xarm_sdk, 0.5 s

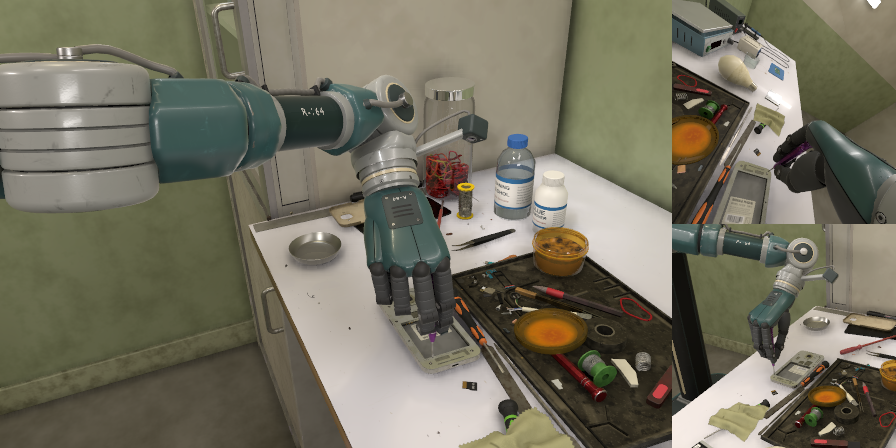R 618 -340 65, 3 -14 -99, -23 -97 12, 0, tips 15 40 124, 25 56 126, 6 50 124, -10 41 61, -21 40 55. Camera 398 -757 447, 26 83 -49, 94 -33 -8
arm.set_servo_cartesian([617.7, -339.9, 65.4, 172.8, -3.6, -12.8])
arm.set_gripper_position(0)
arm.move_thumb(14.7, 39.9, 123.8)
arm.move_index(24.5, 55.7, 125.7)
arm.move_middle(6.0, 50.5, 124.4)
arm.move_ring(-9.6, 41.0, 61.4)
arm.move_little(-21.3, 40.5, 55.1)

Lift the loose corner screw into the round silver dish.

arm.set_servo_cartesian([620.0, -340.2, 64.5, 173.0, -3.1, -47.9])
arm.move_thumb(15.0, 42.4, 123.1)
arm.move_index(23.7, 52.7, 124.8)
arm.move_middle(6.1, 50.4, 124.3)
arm.move_ring(-9.7, 41.1, 61.3)
arm.move_little(-20.7, 40.1, 55.6)
